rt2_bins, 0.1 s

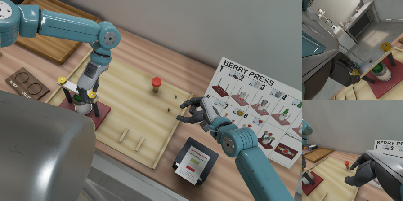R 468 -101 225, -15 73 -67, 98 19 0, 15, tips 15 25 125, 15 68 126, 7 44 74. L 395 203 180, -1 -1 -100, 100 0 -1, 20, tips 15 -28 124, 21 -63 126, 4 -63 125. Camera 50 -179 960, 47 21 -86, 49 -87 5

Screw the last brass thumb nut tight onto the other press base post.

0 128 128 128 128 128 128 214 128 128 128 128 128 128 128 128 128 128 128 129 128 129 126 241 128 132 129 128 125 129 128 128 128
